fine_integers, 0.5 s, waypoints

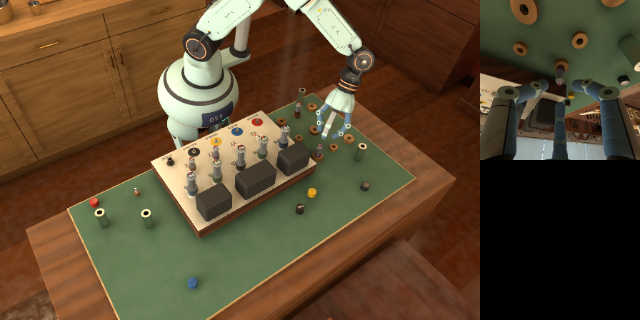R 475 160 114, 13 -42 -90, 99 -2 16, 42, tips 0 -29 146, 25 15 146, -25 15 146. Base. Camera 1014 -583 999, -52 38 -77, 57 82 3
47493,15974,11420,19701,18757,-2715,4249,0,-2945,14626,2501,1506,14630,-2515,1462,14622,0,0,0

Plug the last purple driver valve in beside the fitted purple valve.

47714,15413,11651,12462,26079,-3596,4248,0,-2909,14623,2511,1522,14627,-2568,1486,14617,-13,0,0
